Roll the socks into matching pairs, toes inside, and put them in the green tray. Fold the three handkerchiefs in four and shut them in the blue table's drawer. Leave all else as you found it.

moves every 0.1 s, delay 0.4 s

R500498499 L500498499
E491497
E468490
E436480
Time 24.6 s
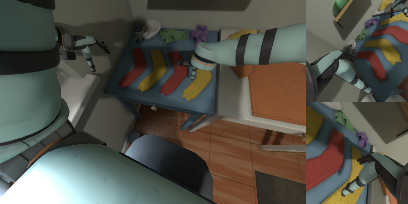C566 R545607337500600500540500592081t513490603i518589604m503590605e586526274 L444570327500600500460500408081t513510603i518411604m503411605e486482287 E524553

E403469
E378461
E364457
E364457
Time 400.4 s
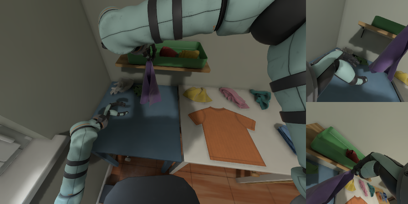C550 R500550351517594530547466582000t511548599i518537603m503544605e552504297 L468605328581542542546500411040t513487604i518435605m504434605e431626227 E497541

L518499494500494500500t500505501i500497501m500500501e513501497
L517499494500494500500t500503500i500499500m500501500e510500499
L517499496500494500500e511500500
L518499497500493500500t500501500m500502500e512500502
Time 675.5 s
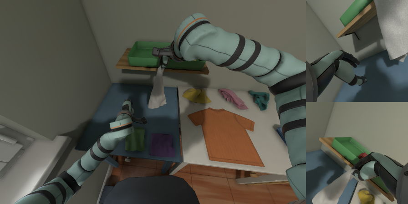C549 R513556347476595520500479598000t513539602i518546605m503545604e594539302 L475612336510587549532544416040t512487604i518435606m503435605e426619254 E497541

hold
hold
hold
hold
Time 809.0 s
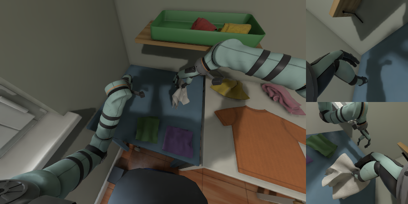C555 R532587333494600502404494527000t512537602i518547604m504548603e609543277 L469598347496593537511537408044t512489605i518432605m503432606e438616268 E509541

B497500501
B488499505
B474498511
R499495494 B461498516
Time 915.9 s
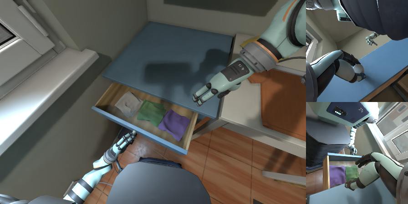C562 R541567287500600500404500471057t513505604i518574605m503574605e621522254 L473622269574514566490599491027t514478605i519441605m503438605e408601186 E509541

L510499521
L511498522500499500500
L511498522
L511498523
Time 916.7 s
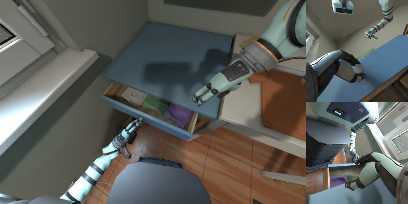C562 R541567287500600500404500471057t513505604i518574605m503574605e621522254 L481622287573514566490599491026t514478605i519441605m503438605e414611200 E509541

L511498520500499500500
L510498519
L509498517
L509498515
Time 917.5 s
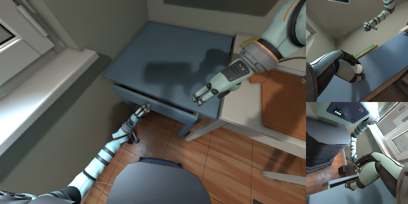C562 R541567287500600500404500471057t513505604i518574605m503574605e621522254 L489622303573513567491599490026t513478604i519441605m503438605e420616213 E509541

L502497509t498483494i499505499m500504499
L502497509
L501497508t497484494
L501497507
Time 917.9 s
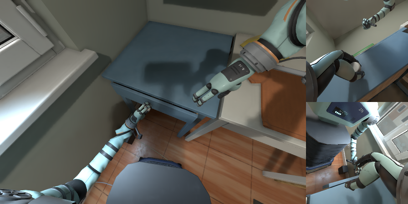C562 R541567287500600500404500471057t513505604i518574605m503574605e621522253 L492622308573513568491599491014t515472603i518449603m504443603e423618219 E509541

L500497506
L500497505
hold
hold
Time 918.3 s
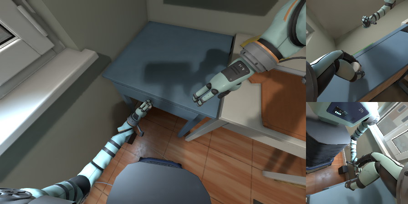C562 R541567287500600500404500471057t513505604i518574605m503574605e621522253 L494622311572512568491599491014t515472603i517449604m504443603e424619222 E509541

hold
L499497502
L499497503
L500497504t496484494m500504499
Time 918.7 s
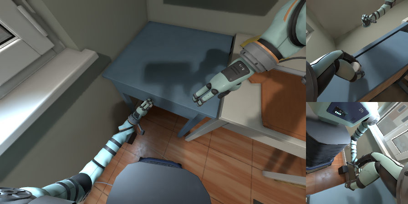C562 R541567287500600500404500471057t513505604i518574605m503574605e621522253 L494622313572512568491599491014t515472603i517449604m504443603e425619223 E509541

L501497506
L502497506
L503497506
L503498506
L502498506
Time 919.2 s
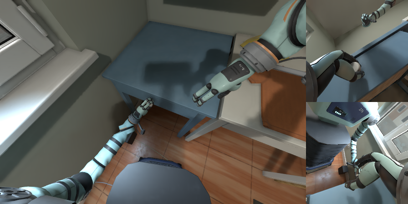C562 R541567287500600500404500471057t513505604i518574605m503574605e621522253 L495622314572512568491599491014t515472603i517449604m504443603e426619224 E509541

L502498504500500500500
L501498503
hold
hold
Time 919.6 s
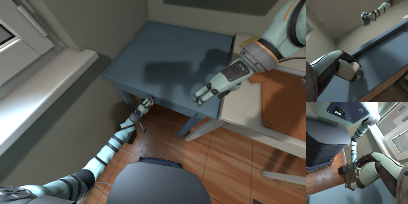C562 R541567287500600500404500471057t513505604i518574605m503574605e621522253 L497622316572512568492599491013t513471603i517449603m504443603e427619226 E509541

Lt498493498i500502500m500502500
Lt500501500i500500501m500501500
Li500499500m500499500
Lt500501500i500499500m500498501
L499498501t499500500m500497501
Li500499500
L500498500t499503500i500496500m500494502
hold
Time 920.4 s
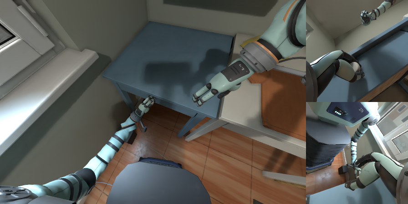C562 R541567287500600500404500471057t513505604i518574605m503574605e621522254 L497622317572512568492599491015t514473603i517448604m504443602e428619227 E509541

L499498499t500506500i500495500m499491502
L499497499t500509501i500493501m499487503
Lm499486503
L499497499t500509501i500492501m499483503
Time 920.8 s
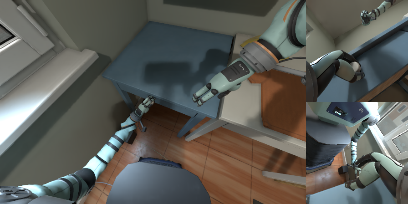C562 R541567287500600500404500471057t513505604i518574605m503574605e621522253 L497622317572512568491599491020t513475603i517445604m505442602e427619227 E509541

Lm498483502
Lt500507500i500493500m498482501
Lm498484501
L501498501m498485501
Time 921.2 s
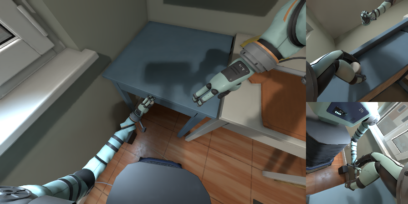C562 R541567287500600500404500471057t513505604i518574605m503574605e621522253 L496622316572512568491599491036t513484604i517438605m504433604e427619226 E509541

L501498501500500500500
hold
Lt500501500i500499500
Lm499492501
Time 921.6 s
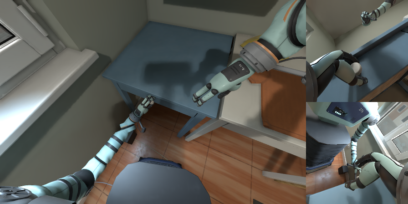C562 R541567287500600500404500471057t513505604i518574605m503574605e621522254 L496622316572512568492599492051t513490604i518431605m503424605e427619226 E509541

hold
Lm499493501
Lm499494501
hold
Lm499495501
L501498501m500503500
L500498499m500504500
L498498496t500501500i500499500m500505500
L495498492m500505500
L492498489t500502500i500498500
L491498487
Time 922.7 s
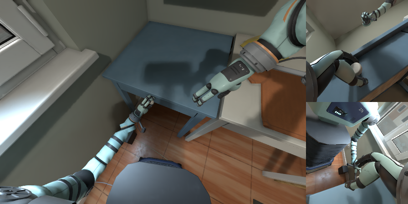C562 R541567287500600500404500471057t513505604i518574605m503574605e621522253 L496622316572511568492599492053t513491604i518430605m504422605e427619225 E509541

L490498486
L489498486
L487498485
L485498483500500500500
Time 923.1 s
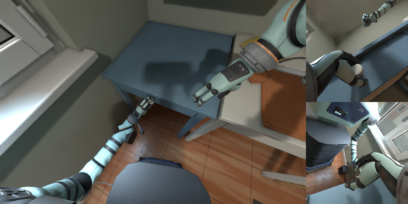C562 R541567287500600500404500471057t513505604i518574605m503574605e621522253 L493622312572512568491599491052t513492604i518429605m504428605e424618221 E509541

L481497480500500501500
L477497478499501501500
L476497477499501501500
L477497478499500501500
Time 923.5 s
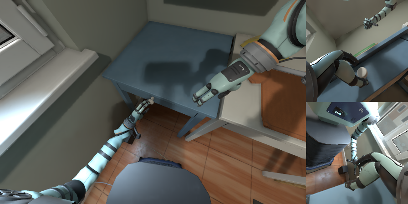C562 R541567287500600500404500471057t513505604i518574605m503574605e621522253 L488622306572513568491599491053t513493604i518428605m504428605e419616214 E509541

L480497482499500501500
L485497487499501501500
L492497493
L497498497
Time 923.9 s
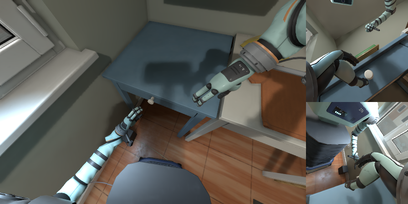C562 R541567287500600500404500471057t513505604i518574605m503574605e621522253 L479621298572515567489599490053t513493604i518428605m504428605e413613207 E509541

hold
hold
R499498499
R499492498e500501501 L500493499e502497501
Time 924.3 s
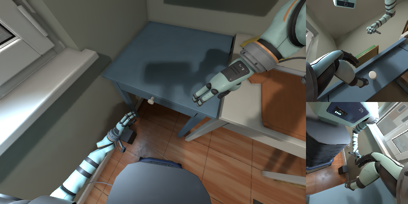C562 R541567287500600500404500471057t513505604i518574605m503574605e621522254 L473620292572517567488598488053t513493604i518428605m504428605e407608201 E509541

R500484498501500500500e500500499 L500484500501500500500e500489502
R500477497e498496498 L500476499e498480503
R500472497e497492498 L500472498e497476503
R500473498e496489498 L499473499e497476503
R499477499e495489498 L499477500500500500500e498478504
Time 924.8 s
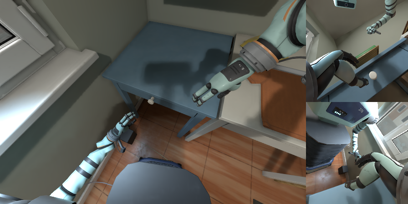C562 R541566287500600501404500471057t513505604i518574605m503574605e621523254 L473620293572517567488599488053t513493604i518428605m504428605e407608202 E509541

R500480501e495488497 L500480500e500479504
R500480501e495487497 L500480500e500479503
R500480499e495488497 L500480499e500479502
R500482499e495489497 L500481499e500479502
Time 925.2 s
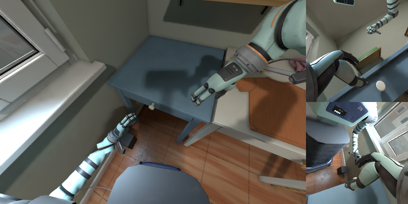C558 R542568295500600501404500472057t513505604i518574605m503574605e621532260 L474622300573516567488599489053t513493604i518428605m504428605e407611211 E509541

R500485500e495491497 L500484499499500500500e500479503
R500491500e495495498 L500490499e501482504
R500497501499501500500e497501500 L500498499e501491503
Re499504501
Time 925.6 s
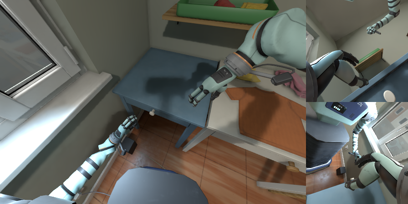C555 R543572302500600501404500472057t513505604i518574605m503574605e620539265 L475626307573516567488599489053t513493604i518428605m504428605e408614218 E509541

hold
hold
hold
hold
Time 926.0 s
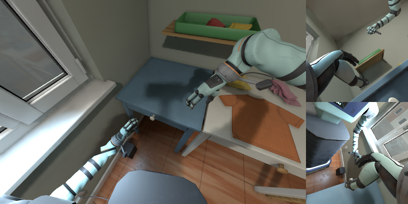C553 R544578307500600500404500472057t513505604i518574605m503574605e619546269 L476631312573516566488599489053t513493604i518428605m504428605e409617224 E509541

hold
hold
hold
hold
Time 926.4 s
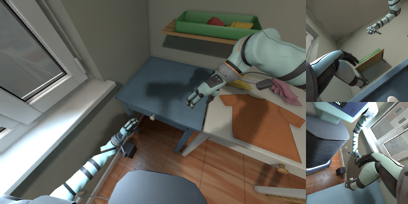C553 R544577306500600500404500473057t513505604i518574605m503574605e619546268 L476631311573517566488599488053t513493604i518428605m504428605e409617223 E509541

hold
hold
hold
hold
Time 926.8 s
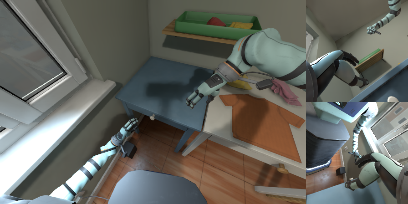C553 R544577306500600500404500473057t513505604i518574605m503574605e619546268 L476631311573517566488599488053t513493604i518428605m504428605e409617223 E509541

hold
hold
hold
hold
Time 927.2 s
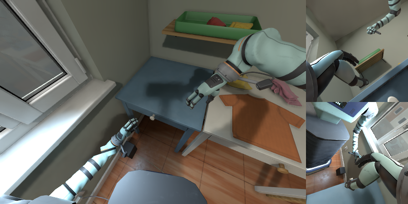C553 R544577306500600500404500473057t513505604i518574605m503574605e619546268 L476631311573517566488599488053t513493604i518428605m504428605e409617223 E509541

done
